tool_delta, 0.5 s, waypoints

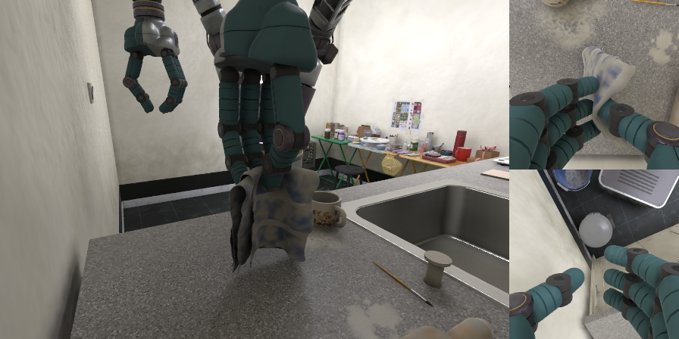R -301 35 855, 0 100 -1, 100 0 2, 28, tips 0 -29 232, 37 27 234, 0 27 234, -37 27 234. L 15 116 397, -1 100 0, 45 0 -89, 1, tips 0 18 232, 37 -5 233, 0 -11 235, -37 0 233. Camera 288, 0 28 96, 100 0 0

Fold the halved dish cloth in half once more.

R500500500500500500499t500500500i500500500m500501500r500500501 L499484506500500499499t500493497i500500500m500507498r500500500
